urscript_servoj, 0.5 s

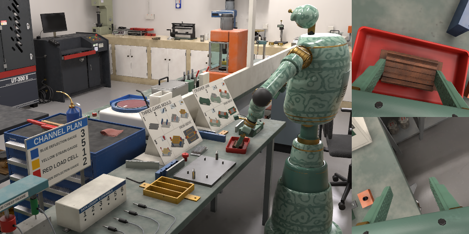R joints 38 78 -77 136 46 -78 -72, 326 -335 944, 42 -9 -90, -22 -98 0, 66. L joints 34 61 -87 119 31 -76 -64, 318 293 829, 40 11 -91, 22 -97 -1, 86. Torso joints 436. Base. Camera -482 2400 1669, 47 -83 -29, -87 -49 -1
servoj([0.6713, 1.3700, -1.3499, 2.3724, 0.8091, -1.3586, -1.2572]) # right
rq_move(102) # right
servoj([0.5882, 1.0593, -1.5181, 2.0733, 0.5483, -1.3337, -1.1137]) # left
rq_move(56) # left
set_torso([0.436])
set_base([0.000, 0.000, 0.0000])

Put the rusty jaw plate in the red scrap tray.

servoj([0.6705, 1.3701, -1.3501, 2.3726, 0.8074, -1.3579, -1.2565]) # right
servoj([0.5889, 1.0637, -1.5196, 2.0697, 0.5410, -1.3113, -1.1242]) # left
rq_move(19) # left
set_base([0.000, 0.000, -0.0001])
